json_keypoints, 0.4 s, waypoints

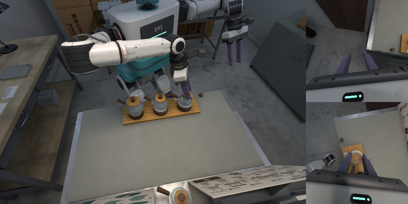R 428 -45 133, 25 22 -94, 66 -75 0, 42. L 440 302 148, 46 -7 -88, -15 -99 0, 49. Base. Camera 692 -431 648, -51 34 -79, 61 79 -4
{"right": {"points": [398.2, -71.5, 246.0, 407.4, -22.2, 132.7, 448.3, -68.3, 132.7]}, "left": {"points": [384.3, 310.7, 253.9, 434.9, 267.9, 148.1, 445.3, 336.1, 147.9]}, "base": [0.0, 0.0, 0.000]}

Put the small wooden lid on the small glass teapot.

{"right": {"points": [382.3, -84.9, 236.5, 404.8, -25.9, 130.3, 443.8, -70.0, 130.4]}, "left": {"points": [384.1, 310.5, 254.1, 434.7, 267.7, 148.2, 445.1, 336.0, 148.1]}}
